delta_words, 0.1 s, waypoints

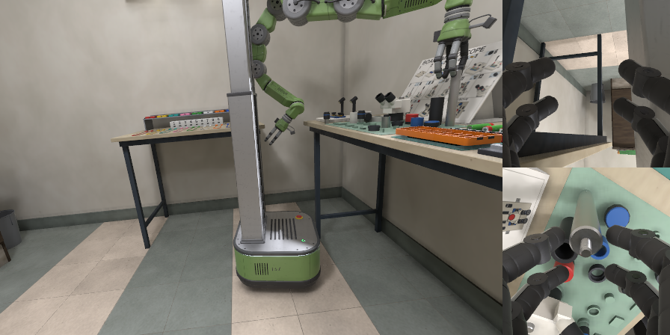R 646 -48 805, 0 100 0, -83 0 -56, 32, tips 18 -24 147, 18 24 147, -18 24 146, -18 -24 146. L 94 212 1410, -66 74 15, -21 0 -98, 50, tips 18 33 147, 18 -33 147, -18 -33 147, -18 33 147. Base. Camera 943, -2 26 97, 100 8 0

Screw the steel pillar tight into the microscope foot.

R right 0 tipaway 0 close 4t500504500i500497500m500497500r500503500 L away 1 tipaway 0 open 1t500500500i500500500m500500500r500500500 B500500500
